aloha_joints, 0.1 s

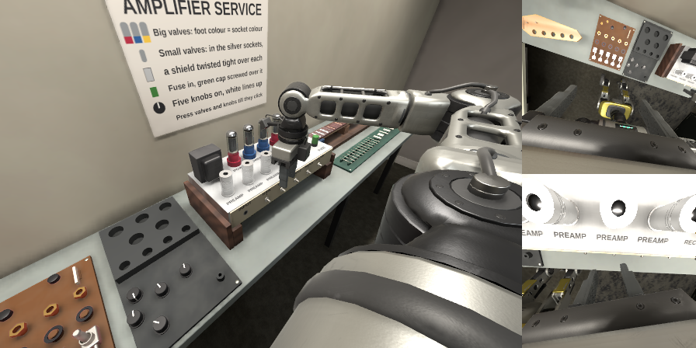R joints 82 93 -83 116 89 -89 12, 327 -426 152, 0 -1 -100, 19 -98 1, 40. L joints 165 9 -144 55 162 -116 26, 373 155 578, 0 0 -100, 0 -100 0, 110. Torso joints 483. Base. Head -48 38. Camera 98 -64 494, 53 -59 -61, -74 -67 0
[2.873, 0.158, -2.514, 0.964, 2.827, -2.023, 0.448, 1.00, 1.432, 1.622, -1.443, 2.032, 1.561, -1.560, 0.217, 0.36, 0.483, 0.000, 0.000, 0.000, -0.837, 0.661]

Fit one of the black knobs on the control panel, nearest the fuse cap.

[2.877, 0.163, -2.515, 0.984, 2.827, -2.009, 0.451, 1.00, 1.392, 1.550, -1.453, 2.150, 1.532, -1.525, 0.251, 0.36, 0.486, 0.000, 0.000, 0.000, -0.836, 0.661]
